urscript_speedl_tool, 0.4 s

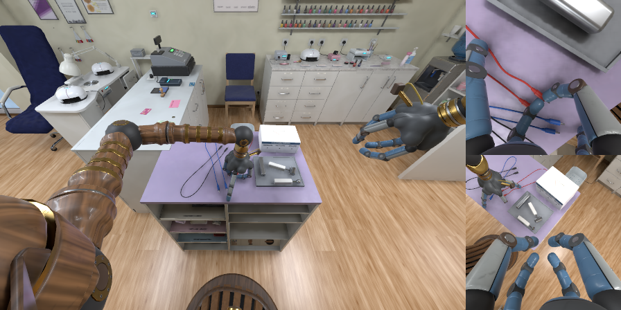R 437 365 406, -31 85 44, 94 34 -1, 34, tips 0 -27 179, 27 0 179, 0 27 179, -27 0 179. L 17 697 508, -8 100 3, 95 8 -29, 3, tips 0 11 162, 134 0 167, 0 -12 162, -134 0 167. Base. Camera 701, 0 72 69, 100 0 0

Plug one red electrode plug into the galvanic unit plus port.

speedl(in_tool([0.000, 0.000, 0.000, 0.00, 0.00, 0.00]), a=5) # right
rq_move(211) # right
set_thumb([0.000, 0.000, 0.000]) # right
set_index([0.000, 0.000, 0.000]) # right
set_middle([0.000, 0.000, 0.000]) # right
set_ring([0.000, 0.000, 0.000]) # right
speedl(in_tool([0.001, -0.003, -0.030, 0.00, 0.00, 0.00]), a=5) # left
rq_move(255) # left
set_thumb([0.000, 0.000, 0.000]) # left
set_index([-0.008, 0.000, 0.005]) # left
set_middle([0.000, 0.000, 0.000]) # left
set_ring([0.005, 0.000, 0.003]) # left
set_base([0.000, 0.000, 0.000])
